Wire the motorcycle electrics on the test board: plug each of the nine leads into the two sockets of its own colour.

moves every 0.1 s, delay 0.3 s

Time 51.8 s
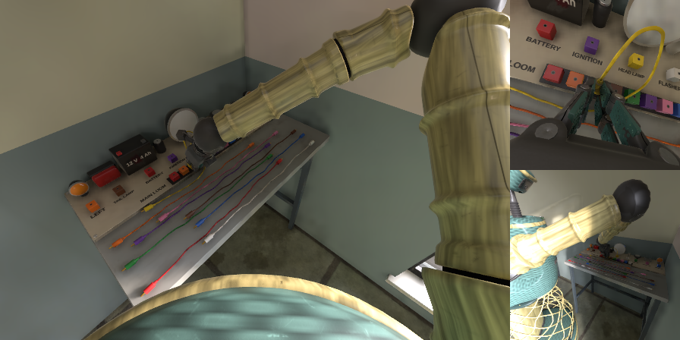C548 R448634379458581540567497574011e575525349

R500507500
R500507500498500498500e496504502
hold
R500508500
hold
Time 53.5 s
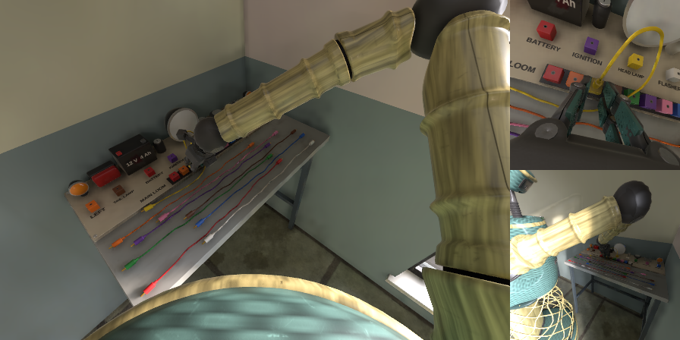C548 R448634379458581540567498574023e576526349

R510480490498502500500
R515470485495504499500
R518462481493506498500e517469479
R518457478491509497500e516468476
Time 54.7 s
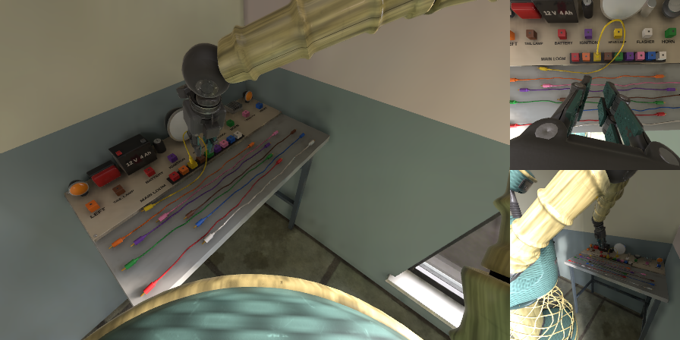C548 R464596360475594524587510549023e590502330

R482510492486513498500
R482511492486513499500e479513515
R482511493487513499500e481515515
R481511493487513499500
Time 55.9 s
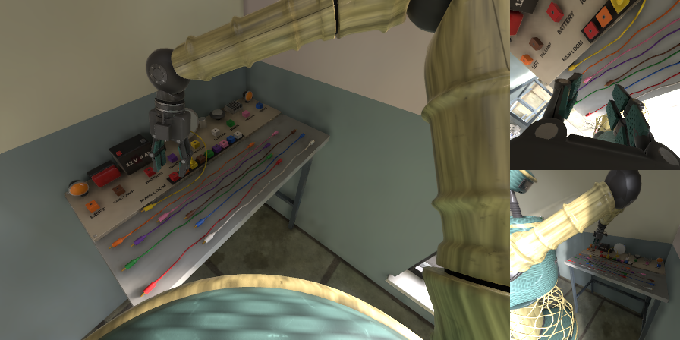C548 R443607349480595474597516483054e568515345

R485512495486513503500
R485512495487513503500e503529513
R485512495487513504500e504529512
R486512495487513504500e505527510
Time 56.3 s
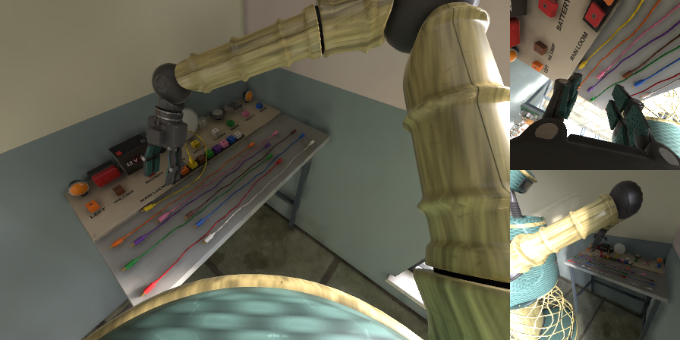C548 R435612347470587461591513461054e565524350

R486513495488513505500
R485515495488513505500
R484519494488513506500
R482524492488513506500
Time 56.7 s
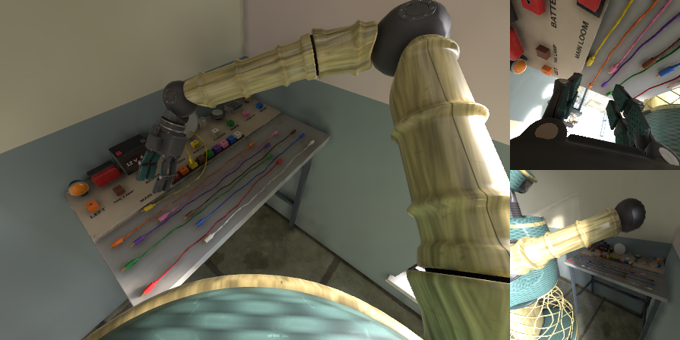C548 R429617345457576451581508442054e566535355

R483525492490511505500
R486521493492509504500e502532507
R492514495495506503500
R497506498
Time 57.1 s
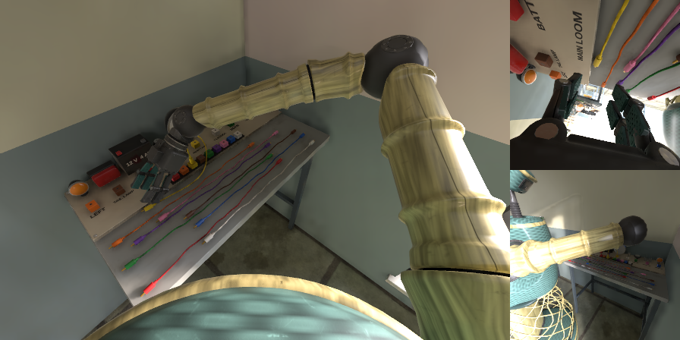C548 R421626342442563448567502426054e568549359

hold
hold
hold
R501501499503500503463
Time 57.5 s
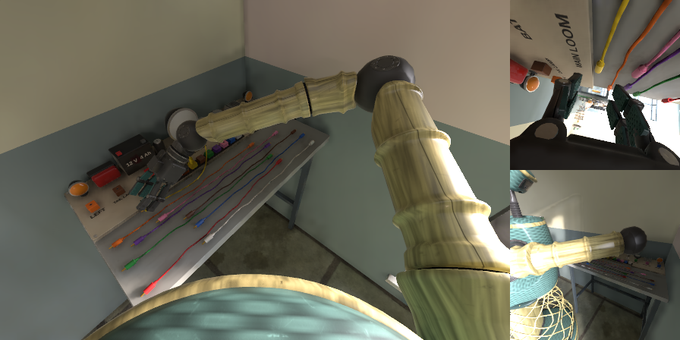C548 R418631341436557449562500421054e568559361

R502502497507500506500
R503502496511499509500
R503502496513499510500
R503503496513499511500
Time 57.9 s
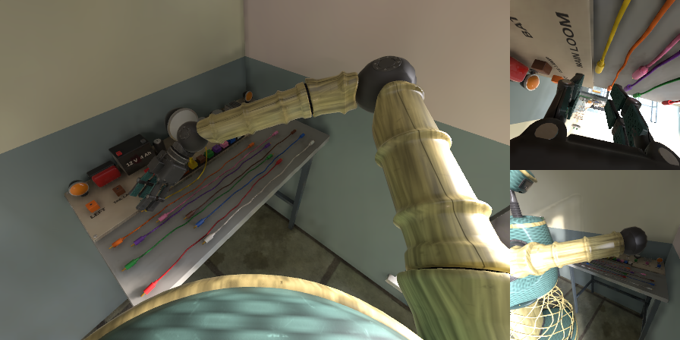C548 R418632341434557451562504421038e569559361

R504504497513499511500
R504505497512499511500
R502505497511499510500
R500507499508500506500
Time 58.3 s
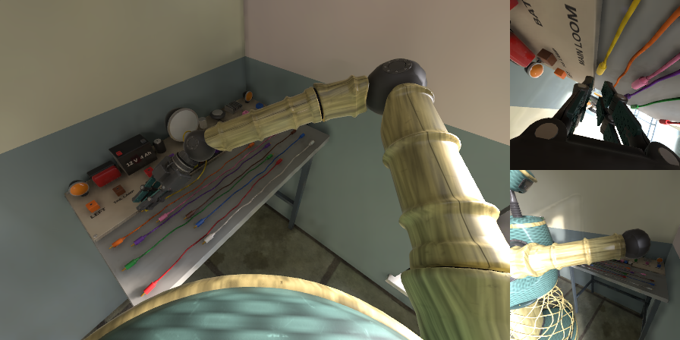C548 R420633339426555461560528426017e575560360

R498509501504500503500
R497507502
R498505502e500509501
hold
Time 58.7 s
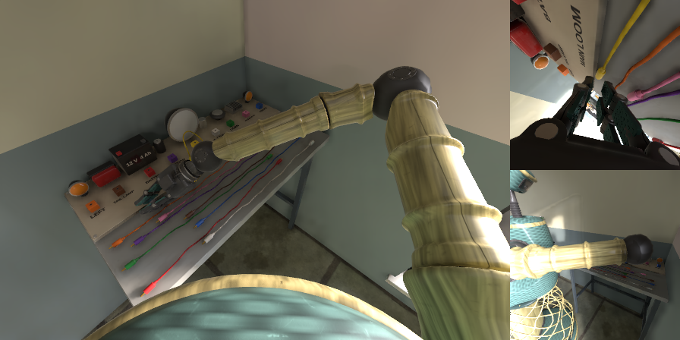C548 R420636338420551468557546431017e579564360

hold
R500500500500500500492
hold
hold
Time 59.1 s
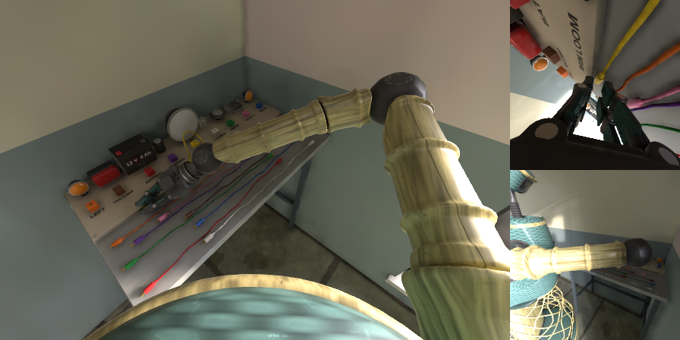C548 R420637339420550468556546432017e579567360

hold
R500500499
R501499498499499500500
R502498498496499498500
R502498498493500494500
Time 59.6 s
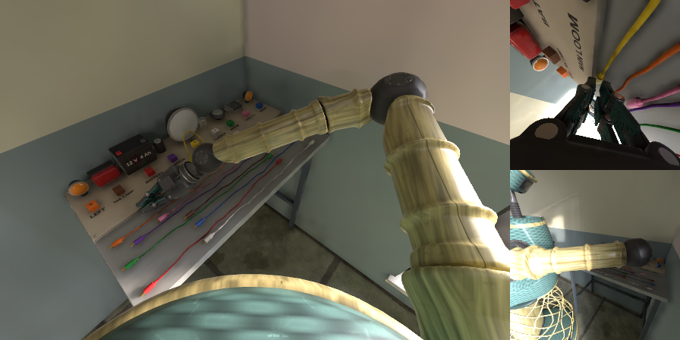C548 R420637339420550468556546432010e579567360

R501499498491501490500
R499499499488501488500
R499499501488500489500
R500499501490500491500
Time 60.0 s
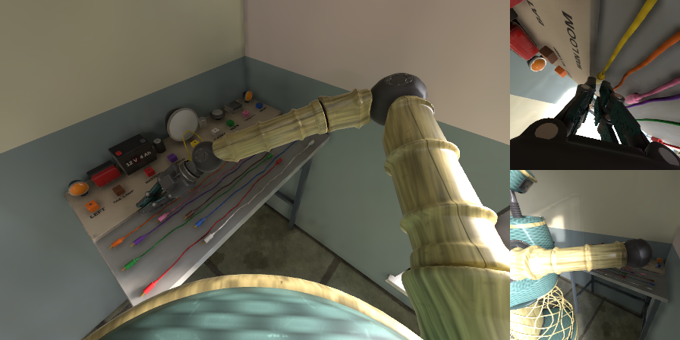C548 R421637338422552465559540430010e579567360

R500500500493500494506
hold
R500500500
hold
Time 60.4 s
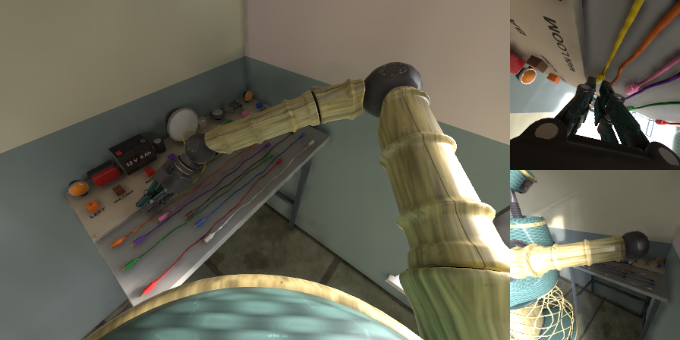C548 R420636338430557456563518424010e573562360

R499500501498500499500
R499501501495500496500e496505501
R498503502493500494500
R498504501493500494500
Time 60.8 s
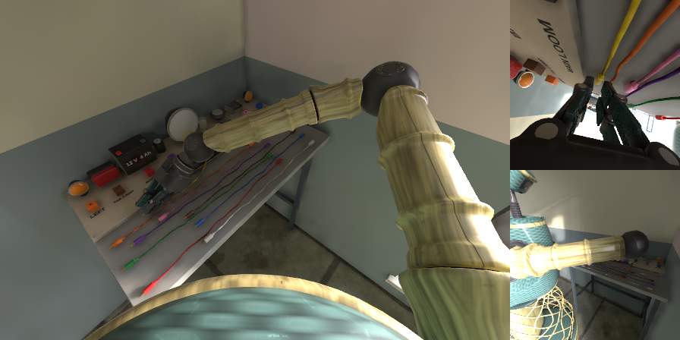C548 R421637338432557454563514424016e572562361

R498504501495500496500
R499503500498500498500
R500502501
hold
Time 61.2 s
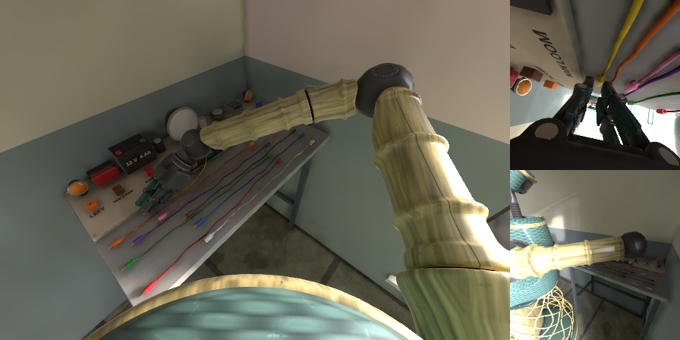C548 R420637339435557450564504423016e570563361

R500501500500500500484
hold
hold
R500501500
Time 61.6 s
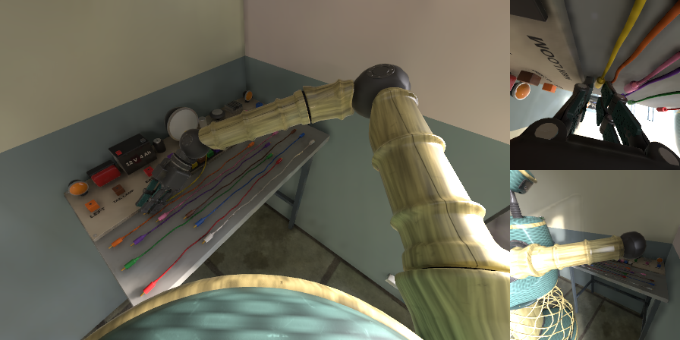C548 R420638339437557448564500423016e569563362

hold
hold
R500494501502498499500
R499486501504496497500
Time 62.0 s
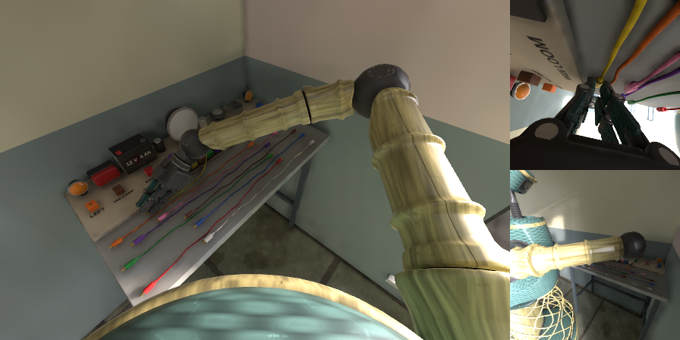C548 R420638339437557448564500423011e569563362

R497476503507493496500
R497469505510490495500e482462494
R497465508512488494500e480459492
R496465510513488494500
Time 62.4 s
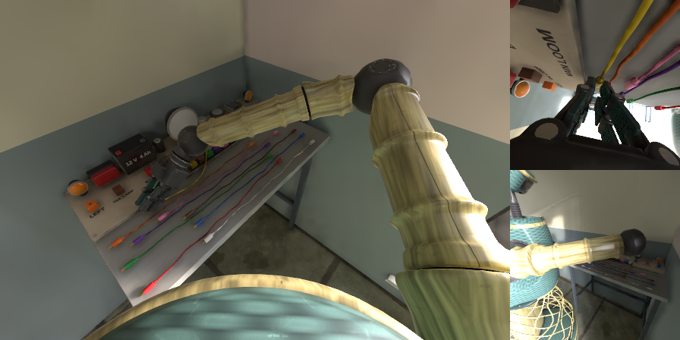C548 R420635339439560447566501425011e567559361

R495465510513487495500
R496465511513487495500
R498467513514488495500e481465486
R501471515514488495500e484471487
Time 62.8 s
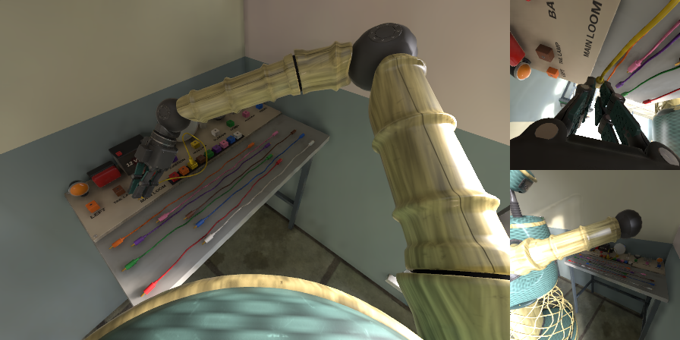C548 R418622343453573450578507437011e558542357

R505480520514487496500
R508489525514487496500
R511495527514488497500
R513498529515488497500e498488493
